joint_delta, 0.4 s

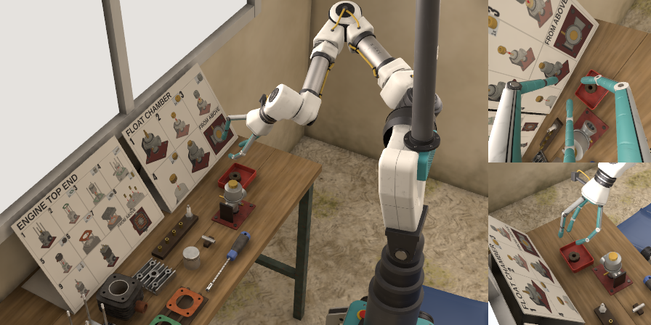R joints 116 44 -118 140 52 -81 -69, 583 -127 145, 59 -9 -80, -79 12 -60, 55, tips 0 -34 200, 29 17 200, -29 17 200. Torso joints 265. Camera -106 1427 1544, 29 -70 -65, -93 -38 -1

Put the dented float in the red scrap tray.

R523502521500541493485501i500500500m500500500
